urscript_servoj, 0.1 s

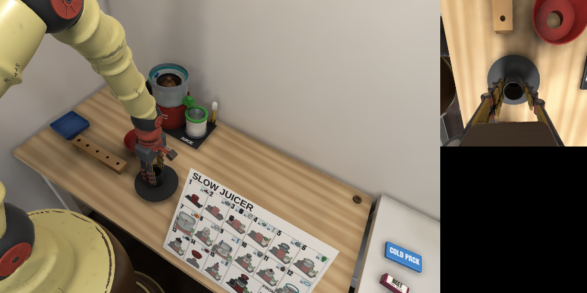R joints 4 10 48 105 0 18 -87, 448 -31 71, -1 0 -100, 99 -12 -1, 45. Torso joints 252. Base. Camera 8 -369 904, 61 17 -78, 37 -92 9
servoj([0.0746, 0.1693, 0.8297, 1.8250, -0.0021, 0.3197, -1.5252])
rq_move(168)
set_torso([0.252])
set_base([0.000, 0.000, 0.0000])

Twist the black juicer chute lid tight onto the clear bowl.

servoj([0.0729, 0.1619, 0.8238, 1.8281, -0.0012, 0.3299, -1.5247])
rq_move(186)
set_base([0.000, 0.000, -0.0003])
